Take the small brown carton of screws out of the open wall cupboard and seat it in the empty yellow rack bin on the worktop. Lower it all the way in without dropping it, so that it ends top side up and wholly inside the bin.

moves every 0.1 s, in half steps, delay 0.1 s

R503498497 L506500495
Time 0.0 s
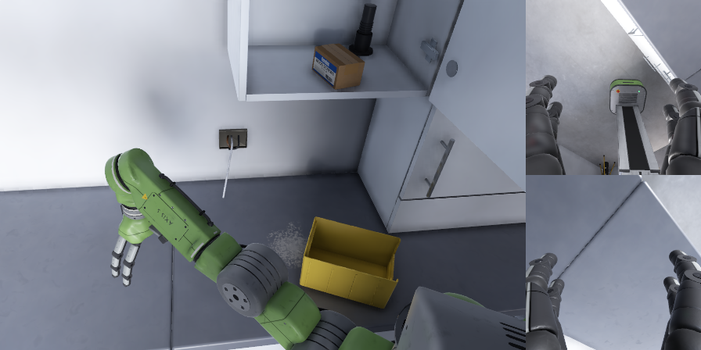C540 R451695400500600500440500420126t518426647i518574647m482574647r482426647e511652355 L391648321500600500560500580126t518574647i518426647m482426647r482574647e451610277

R514482504503502503500t500506500i500494500m500494500r500506500
R533458513508504506500t500512500i500489500m500489500r500511500
R551434521511506509500t500511500i500489500m500489500r500511500
R562418527515508511500t500509499i500491499m500491499r500509499e540488499
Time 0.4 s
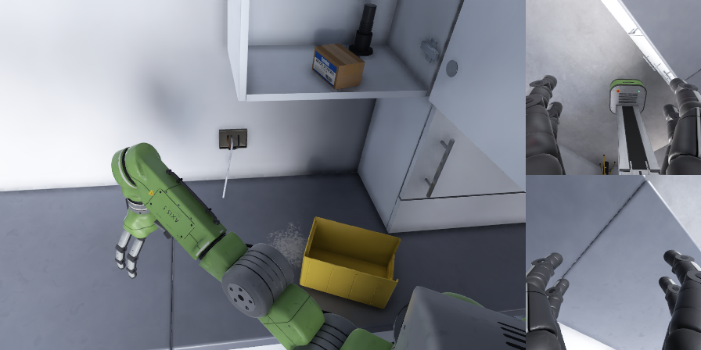C540 R454689402497600504439501421114t518435647i518565647m482565647r482435647e514652354 L391648321500600500560500580126t518574647i518426647m482426647r482574647e450610277

R568410530516508512500t500505500i500496500m500496500r500504500e541484501
R569412532516508512500t500498500i500499500m500499500r500501500
R566412531515508511500t500506502i500483501m500483501r500516501
R566412531517508509500t500498500i500498500m500498500r500502500
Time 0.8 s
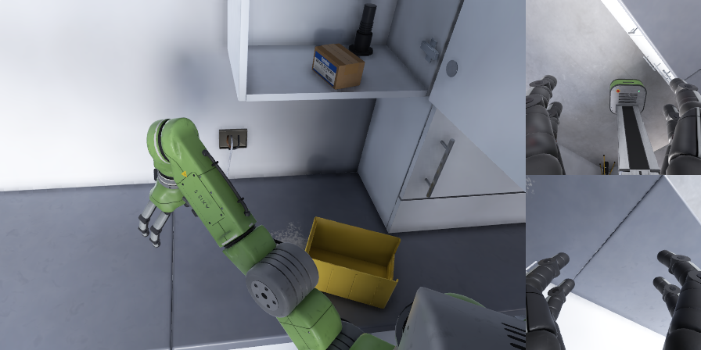C540 R467672409488598515434504425104t518440647i518559647m482559647r482441647e523649353 L391648321500600500560500580126t518574647i518426647m482426647r482574647e450610277

R568412530517508509500t500503500i500496500m500496500r500504500
R569414529515508511500t500499499i500507499m500507499r500493499
R571412530515510511500
R571414530517510509500
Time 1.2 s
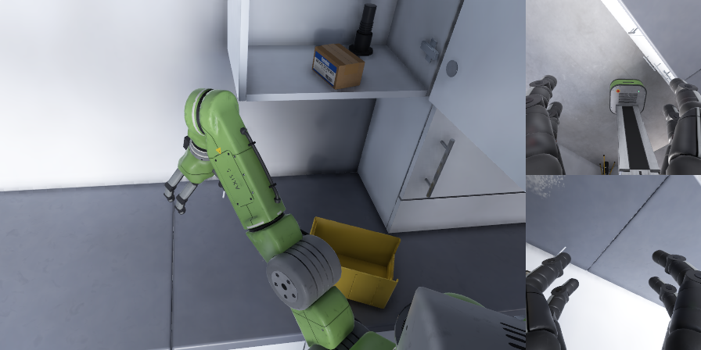C540 R481653416482594527429507429097t518442647i518555647m482555647r482445647e532643353 L391648321500600500560500580126t518574647i518426647m482426647r482574647e450610277

R571416530515508508500
R569416532515508508500i500501500m500501500
R569418532515508508500
R569418532515510508500
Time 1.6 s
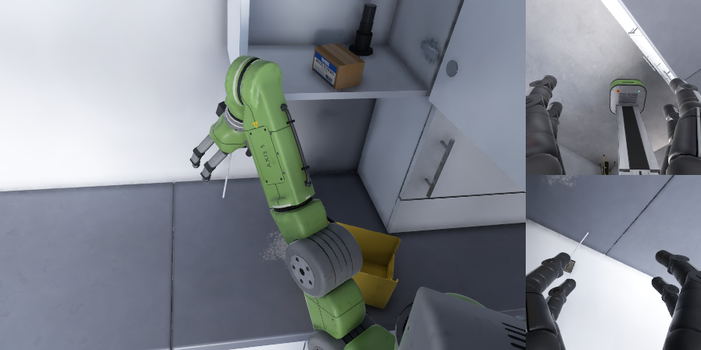C540 R495636423478589539425509435099t518442647i518558647m482558647r482442647e539636354 L391648321500600500560500580126t518574647i518426647m482426647r482574647e450610277

R572420532514510509500
R575420535514510509500
R576424536514508509500
R576424539514508506500
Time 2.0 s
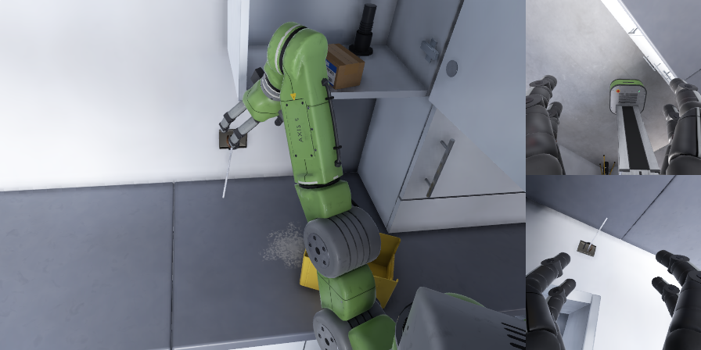C540 R510619431475584549420510441100t518442647i518558647m482558647r482442647e546629358 L391648321500600500560500580126t518574647i518426647m482426647r482574647e450610277

R576430542512510508500
R577432543512510508500
R580440549511510509500
R582446552510510508500
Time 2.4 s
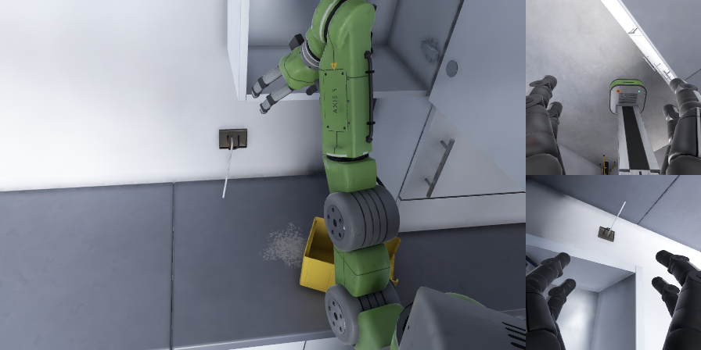C540 R525605441474578556416510447100t518442647i518558647m482558647r482442647e553622365 L391648321500600500560500580126t518574647i518426647m482426647r482574647e450610277

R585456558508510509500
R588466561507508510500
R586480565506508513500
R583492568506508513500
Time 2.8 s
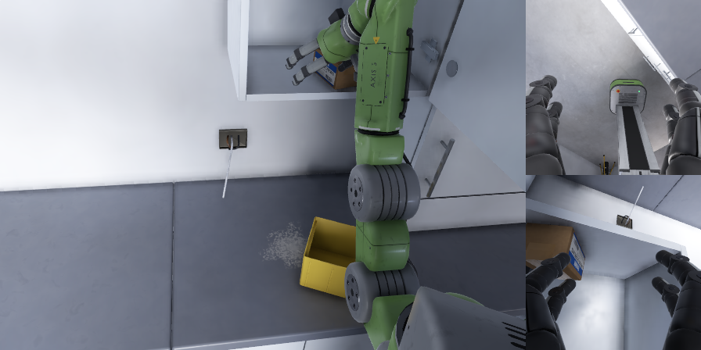C540 R543597454473575561412507452100t518442647i518558647m482558647r482442647e563616374 L391648321500600500560500580126t518574647i518426647m482426647r482574647e450610277

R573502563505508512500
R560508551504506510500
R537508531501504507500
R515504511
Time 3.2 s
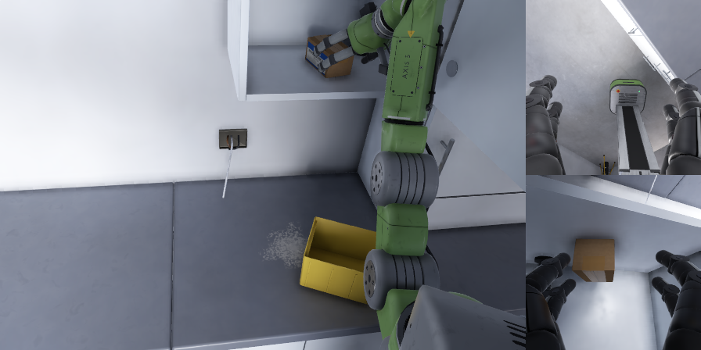C540 R557598467470571563410501457100t518442647i518558647m482558647r482442647e574616382 L392648321500600500560500580126t518574647i518426647m482426647r482574647e450610277

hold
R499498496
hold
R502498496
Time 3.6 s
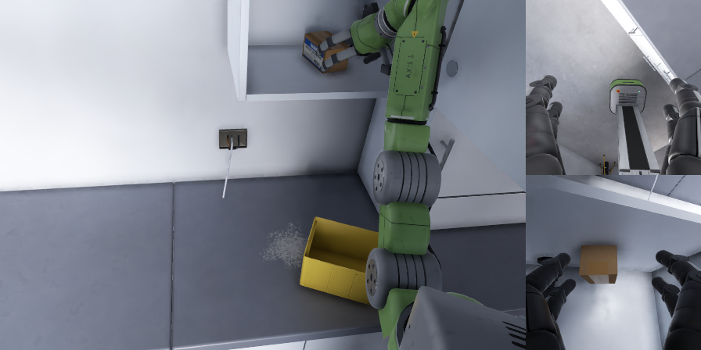C540 R558598468470571564410500457100t518442647i518558647m482558647r482442647e575616383 L391648321500600500560500580126t518574647i518426647m482426647r482574647e450610277

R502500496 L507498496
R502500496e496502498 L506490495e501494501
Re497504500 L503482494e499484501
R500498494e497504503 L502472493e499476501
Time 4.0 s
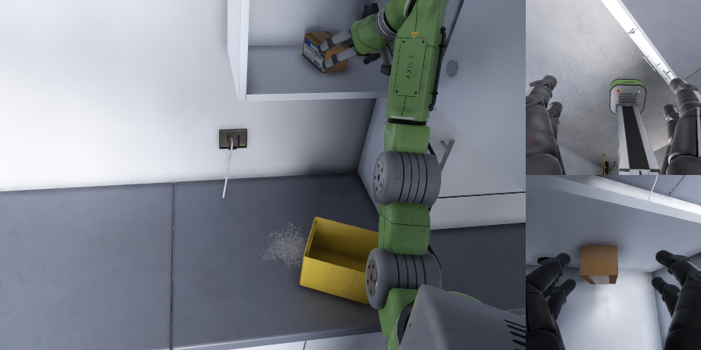C540 R558598468470571564410500457100t518442647i518558647m482558647r482442647e575616383 L392647321500600500560500580126t518574647i518426647m482426647r482574647e450609277

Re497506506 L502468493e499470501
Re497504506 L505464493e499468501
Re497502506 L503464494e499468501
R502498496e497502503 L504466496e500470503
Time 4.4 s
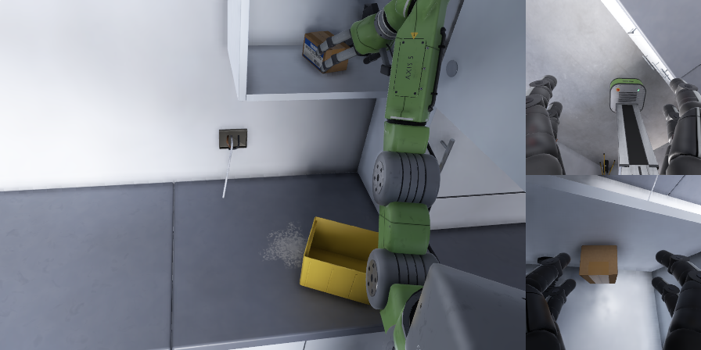C540 R558598468470571564410500457100t518442647i518558647m482558647r482442647e575617384 L392640321500600500560500580126t518574647i518426647m482426647r482574647e450602277

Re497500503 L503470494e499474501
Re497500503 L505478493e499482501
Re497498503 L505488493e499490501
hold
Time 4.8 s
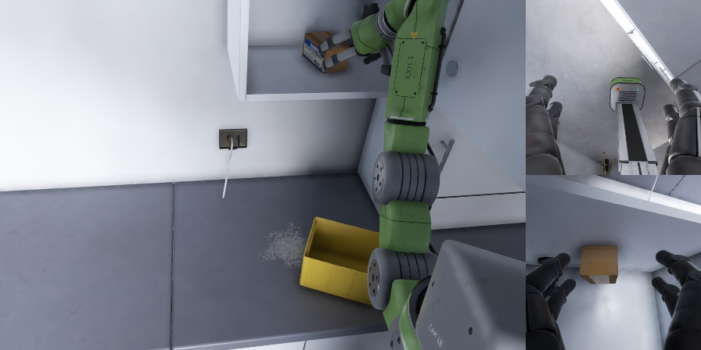C540 R558598468470571564410500457100t518442647i518558647m482558647r482442647e575617384 L392634321500600500560500580126t518574647i518426647m482426647r482574647e450596277

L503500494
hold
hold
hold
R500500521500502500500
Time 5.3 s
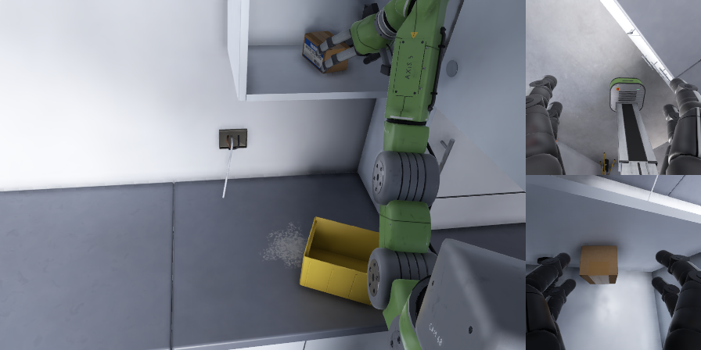C540 R558598468470571564410500457100t518442647i518558647m482558647r482442647e575617384 L391634321500600500560500580126t518574647i518426647m482426647r482574647e450596277

R498504548497504500500
R494512568496504498500
R491516576496504498500
R487520569497504497500
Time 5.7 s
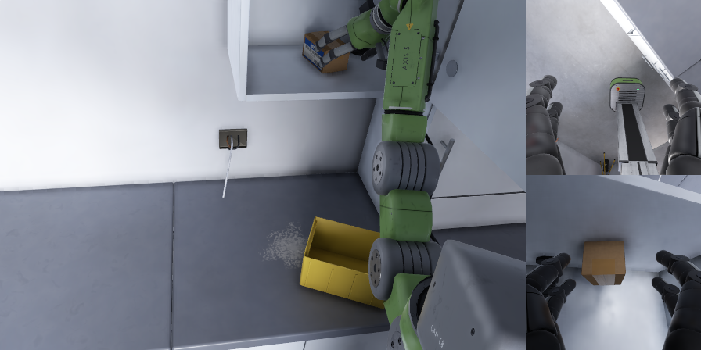C540 R558599477472573562409500459100t518442647i518558647m482558647r482442647e574612387 L392634321500600500560500580126t518574647i518426647m482426647r482574647e450596277

R486520556499504499500t500503500i500498500m500498500r500503500
R488518540500504500500t500505500i500495500m500495500r500505500 L505500490
R490512528500504500500t500505500r500505500
R494506514i500495500m500495500r500505500
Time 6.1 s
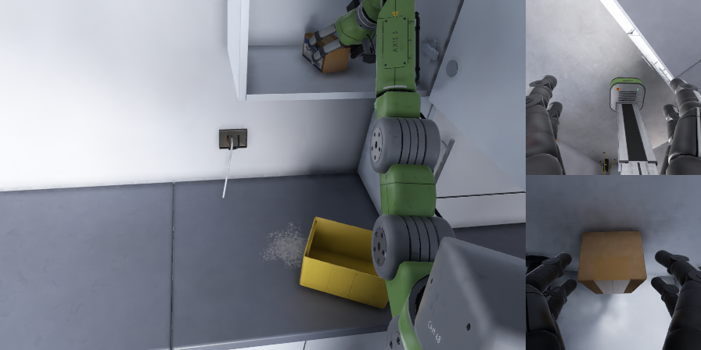C540 R555605490474575560408499461095t518445647i518556647m482556647r482444647e572601388 L391634321500600500560500580126t518574647i518426647m482426647r482574647e450596277

Ri500496500m500496500r500504500
Rt500501500
Rt500502500
Ri500495500m500495500r500505500
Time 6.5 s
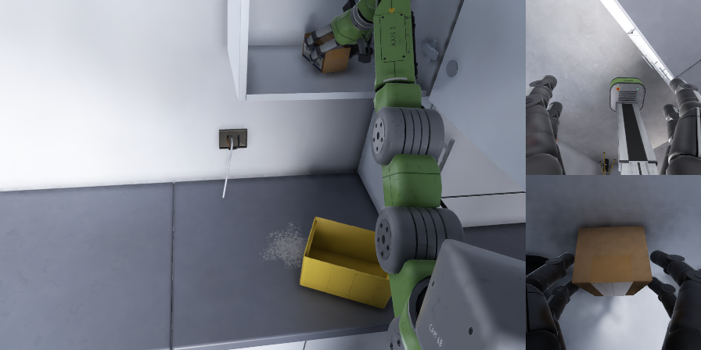C540 R554605492475575561408499462087t518448647i518551647m482551647r482449646e571597387 L391634321500600500560500580126t518574647i518426647m482426647r482574647e450596277

Rt500508500i500485500m500485500r500515500
R501496489t500501500i500498500m500498500r500502500
R501496486i500505500m500505500r500495500
R502496487m500509500r500491500
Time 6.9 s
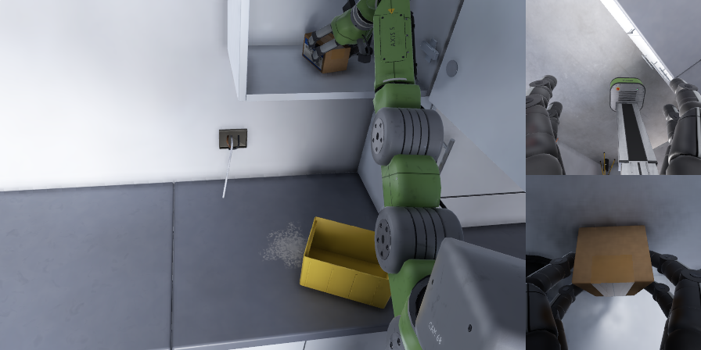C540 R554605493475575561408500462073t518453647i518542647m482542647r482458647e571597387 L391634321500600500560500580126t518574647i518426647m482426647r482574647e450596277

R502498490m500505500r500495500
Rm500501500
hold
Rt500504500i500498500m500498500r500502500
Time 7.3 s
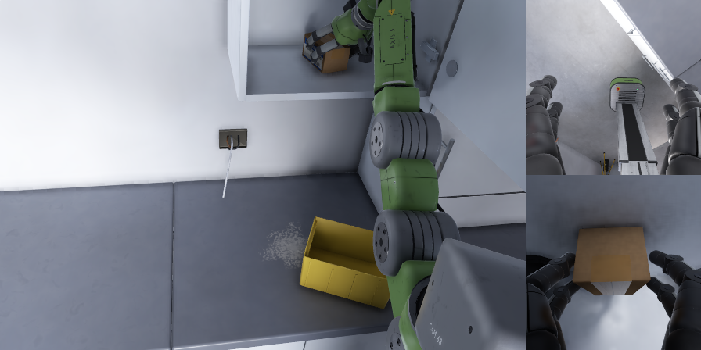C540 R554605492475575561408500462084t518450647i518550647m482550647r482450647e571599388 L392634321500600500560500580126t518574647i518426647m482426647r482574647e450596277

Rt500506500i500495500m500496500r500505500
Rt500505500m500496500
Ri500495500m500495500r500505500
Ri500495500m500495500r500505500
Ri500495500m500495500r500505500
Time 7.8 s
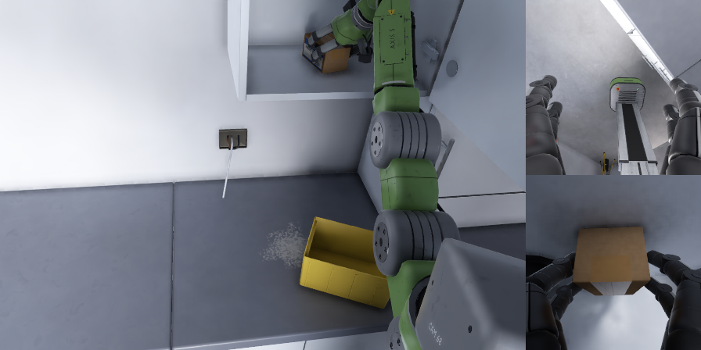C540 R554605492475575561408500462074t518455647i518545647m482546647r482455647e571599388 L391634321500600500560500580126t518574647i518426647m482426647r482574647e450596277

Rt500502500i500495500m500495500r500505500
Rt500504500i500495500m500495500r500499500
Rt500504500i500499500m500495500r500499500
Rt500504499i500494499m500494499r500507499
Rt500519497i500473494m500474494r500528495
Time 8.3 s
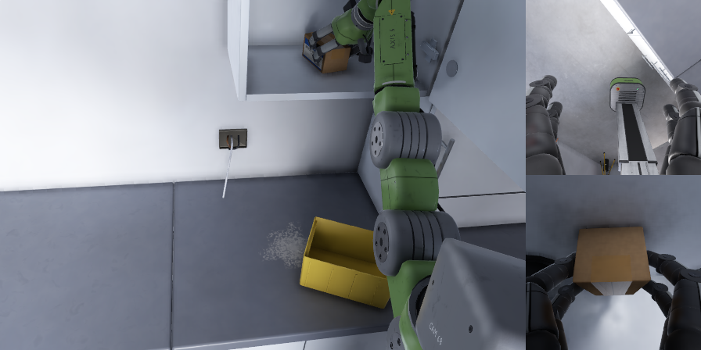C540 R554605492475575561408500462068t518457647i518541647m482541647r482456647e571599388 L391634321500600500560500580126t518574647i518426647m482426647r482574647e450596277

Rt500533492i500455485m500456485r500546486
Rt500538488i500449479m500449479r500552480
R502492490
R501484486t500536489
R504474475
R505468463
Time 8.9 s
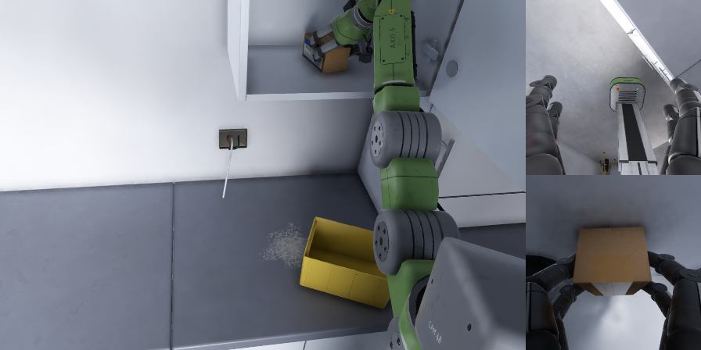C540 R554605492475576560408499462063t518460646i518539646m482539646r482460646e571598387 L391634321500600500560500580126t518574647i518426647m482426647r482574647e450596277

R504474466
R502484479
hold
hold
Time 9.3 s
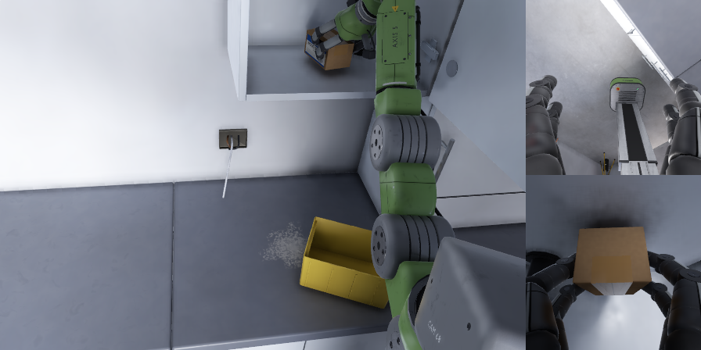C540 R555601487475575561408500462063t519460646i518539646m482539646r482460646e571600387 L391634321500600500560500580126t518574647i518426647m482426647r482574647e450596276

R506490468504496502500
R511486438507494502500
R517484409511492503500
R518484392511490503500
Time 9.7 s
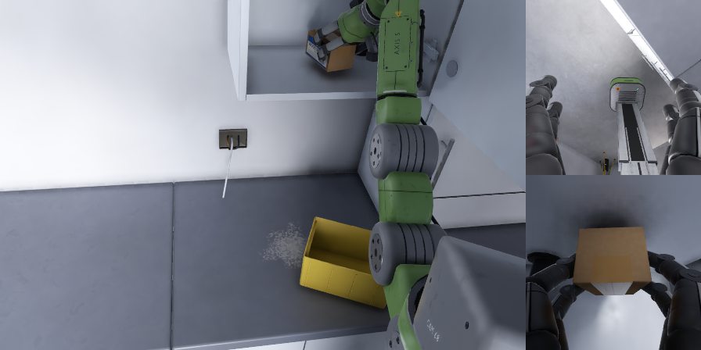C540 R556600482473574562408500460063t519460646i518539646m482539646r482460646e573607387 L391634321500600500560500580126t518574647i518426647m482426647r482574647e450596277

R520486382513488505500
R521490381513486505500
R521500383510486505500
R520508385510486505500
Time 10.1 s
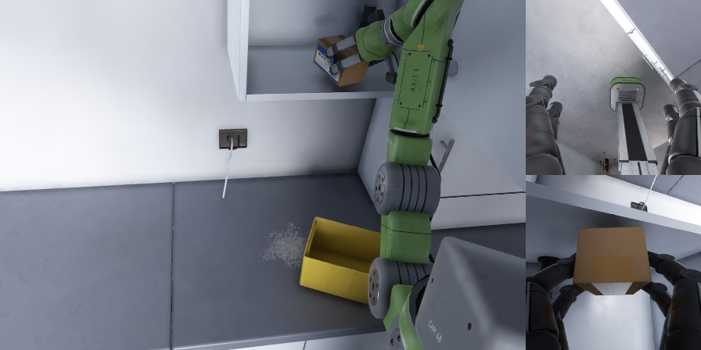C540 R560598461466567566411502454063t519460646i518539646m482539646r482460646e578624381 L392634321500600500560500580126t518574647i518426647m482426647r482574647e450596276

R518522389511486503500
R518534392510486502500
R517552403507486502500
R517568414503486500500
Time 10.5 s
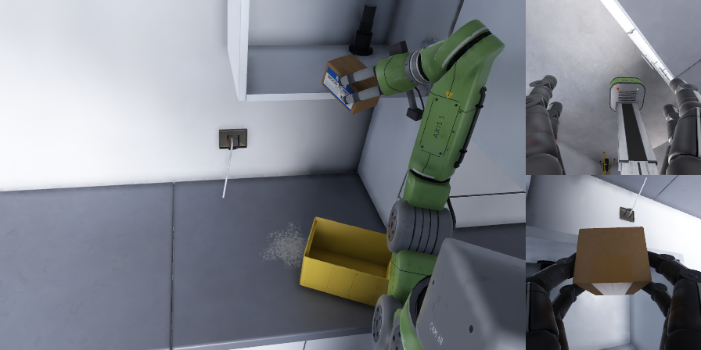C540 R563603439459560569416504446063t519460646i518539646m482539646r482460646e584638370 L392634321500600500560500580126t518574647i518426647m482426647r482574647e450596277

R513586431501486499500
R511596444500488497500
R511602458497488494500
R510604467496488493500
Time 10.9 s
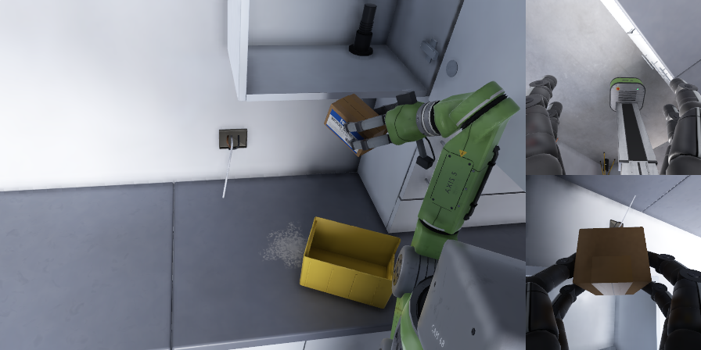C540 R566620424454558567421506439063t519460646i518539646m482539646r482460646e588656359 L392634321500600500560500580126t518574647i518426647m482426647r482574647e450596277

R508606473495488494500
R507608478493488493500
R509608483495488491500
R512608486495488491500e483558451
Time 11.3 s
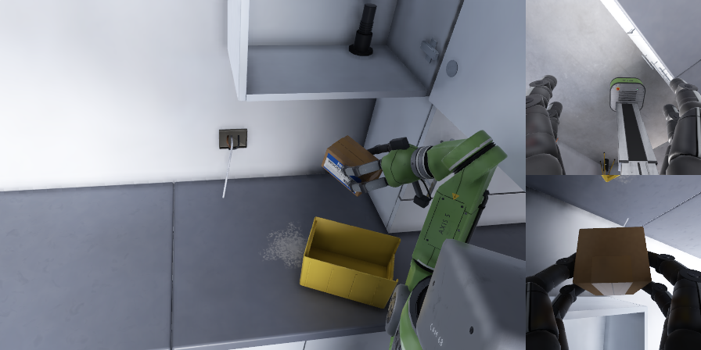C540 R568642419452562561426508433063t519460646i518539646m482539646r482460646e586672349 L392634321500600500560500580126t518574647i518426647m482426647r482574647e450596277

R515608489495486491500
R515606492495484491500
R519604497495482491500
R524602500493478493500
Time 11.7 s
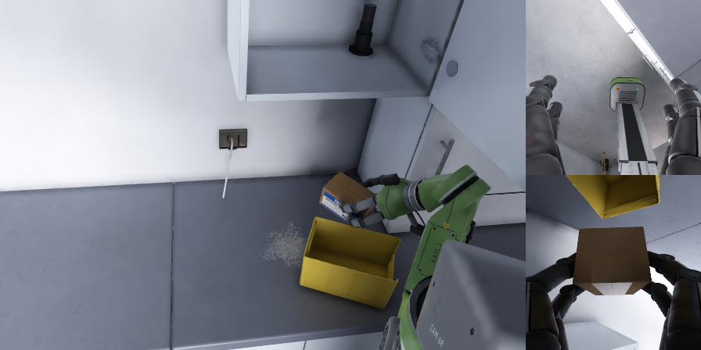C540 R570666418450568554434511426063t519460646i518539646m482539646r482460646e584684340 L392634321500600500560500580126t518574647i518426647m482426647r482574647e450596277

R534592504490472495500
R541576509489466497500
R540550512489466499500
R536528510490468501500
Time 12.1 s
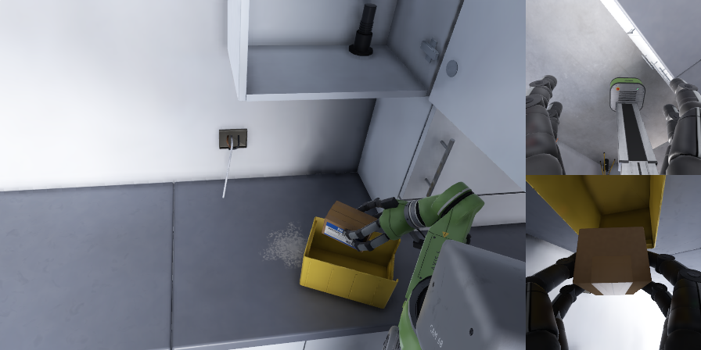C540 R576686419444573539450508414063t519460646i518539646m482539646r482460646e585686339 L392634321500600500560500580126t518574647i518426647m482426647r482574647e450596277

R525510507491474502500
R514500501493480501500
R506494497497488500500
hold
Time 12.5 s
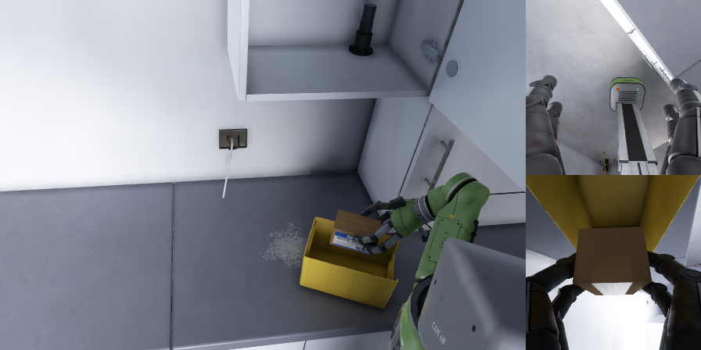C540 R581691421437575521468500405063t519460646i518539646m482539646r482460646e589676345 L392634321500600500560500580126t518574647i518426647m482426647r482574647e450596277

R500494494500500500500
hold
hold
hold
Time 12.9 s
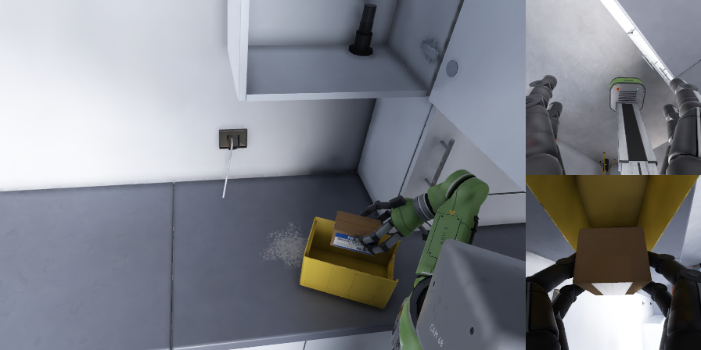C540 R581691421437575519470500405063t519460646i518539646m482539646r482460646e589674345 L392634321500600500560500580126t518574647i518426647m482426647r482574647e450596277

hold
R502494496
R501492499
hold
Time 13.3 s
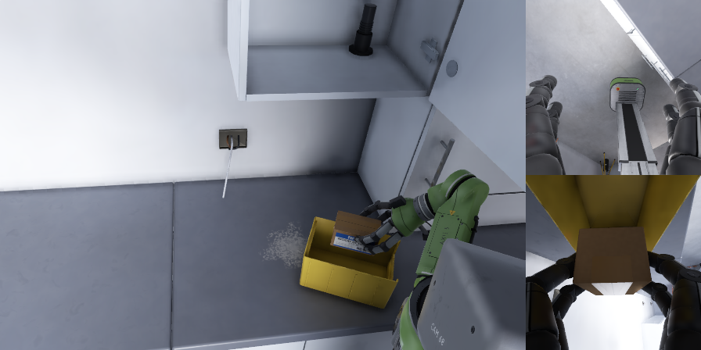C540 R581691421437575520470500405063t519460646i518539646m482539646r482460646e589674345 L392634321500600500560500580126t518574647i518426647m482426647r482574647e450596277

R502494496
hold
hold
R502522493
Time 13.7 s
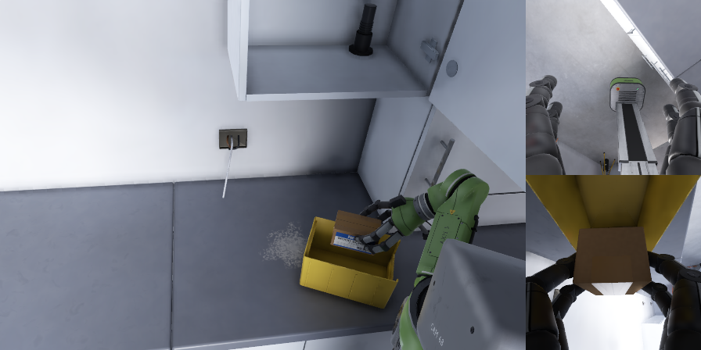C540 R581691421437575520470500405063t519460646i518539646m482539646r482460646e589674345 L392634321500600500560500580126t518574647i518426647m482426647r482574647e450596277

R505550490
R505574490
R505580490
R503580492
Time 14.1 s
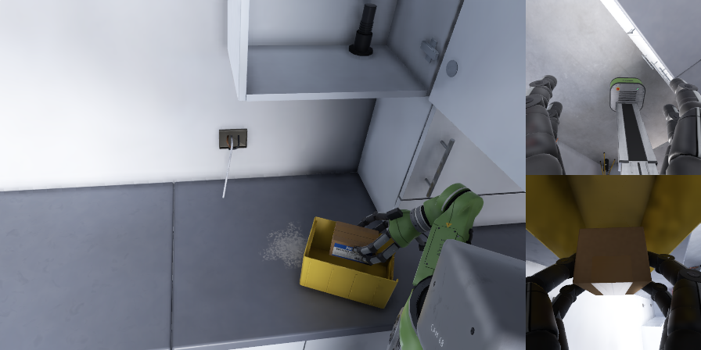C540 R582703420437575519470500405063t519460646i518539646m482539646r482460646e589680344 L392634321500600500560500580126t518574647i518426647m482426647r482574647e450596277

R502574493
R502564496e496554496
R502556496e499562501
R500544497e499554501 Le497506503
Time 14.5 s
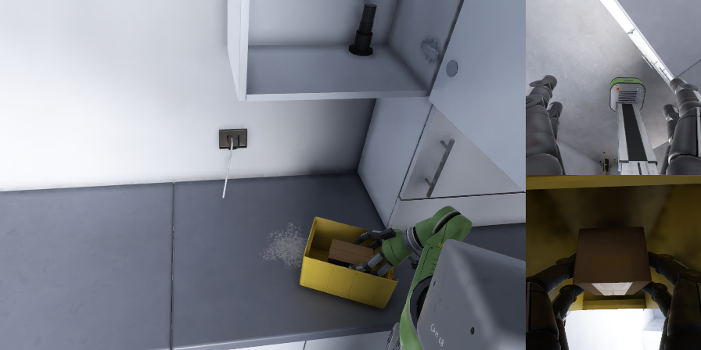C540 R582718420437575520470500405063t519460646i518539646m482539646r482460646e588690341 L392634321500600500560500580126t518574647i518426647m482426647r482574647e450596277

R502536496e499542499 Le497504503
R502526496e500532500 Le497504503
R502518496e500524500 Le497504503
hold
